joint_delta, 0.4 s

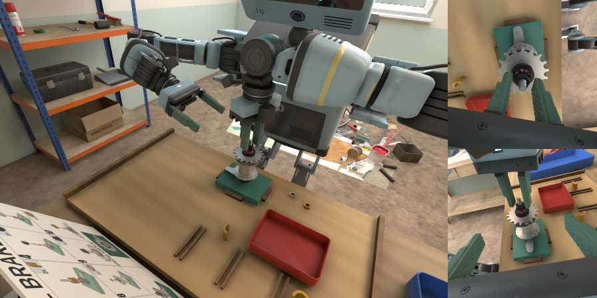R joints 127 66 -94 123 -29 40 -64, 422 -110 198, -3 94 -34, 100 3 0, 110. L joints 138 16 -87 105 -72 93 -22, 414 13 166, -1 1 -100, -93 37 1, 28. Torso joints 360. Base. Camera 874 200 495, -70 -40 -59, -53 84 6

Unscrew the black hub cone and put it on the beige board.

R501500500500500500501500 L461497543503472537013500 B500500500
